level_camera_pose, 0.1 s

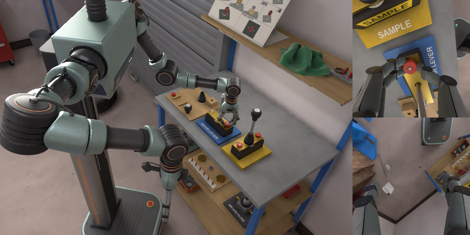R -3 772 495, 0 100 0, 20 0 98, 126, tips 0 -75 146, 12 74 147, -12 74 147. L 282 1058 1113, 0 100 0, -98 0 -19, 18, tips 0 17 145, 12 -18 146, -12 -17 146. Base. Camera 1152, 1 68 74, 100 -2 0
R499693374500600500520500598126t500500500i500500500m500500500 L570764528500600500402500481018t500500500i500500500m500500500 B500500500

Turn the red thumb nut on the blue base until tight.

L570764528500600500401500512003t500475487i500520492m500520492
